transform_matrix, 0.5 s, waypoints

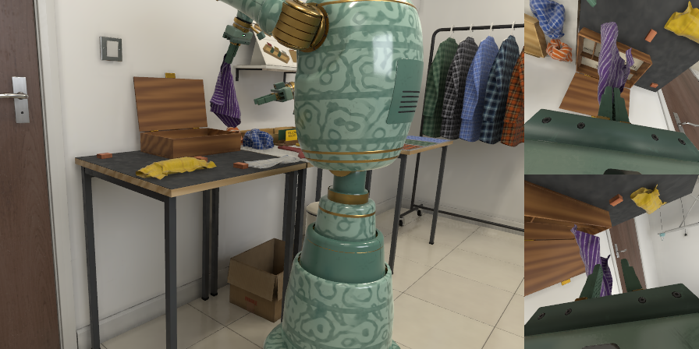R 459 -82 1022, 51 80 -32, -85 53 0, 34. L 552 -8 1172, 42 6 -91, -14 99 0, 2. Base. Camera -597 1108 1094, 64 -74 -22, -75 -66 4
right matrix: -0.166 -0.847 0.506 0.459 -0.269 0.532 0.803 -0.082 -0.949 -0.003 -0.316 1.022; gripper: 0.034
left matrix: -0.897 -0.137 0.420 0.552 -0.125 0.991 0.055 -0.008 -0.424 -0.003 -0.906 1.172; gripper: 0.002
base: 0.000 0.000 0.000

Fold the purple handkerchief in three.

right matrix: -0.184 -0.799 0.572 0.460 -0.248 0.601 0.760 -0.067 -0.951 -0.002 -0.309 1.025
left matrix: -0.852 -0.341 0.398 0.561 -0.310 0.940 0.142 -0.010 -0.422 -0.003 -0.907 1.174; gripper: 0.003
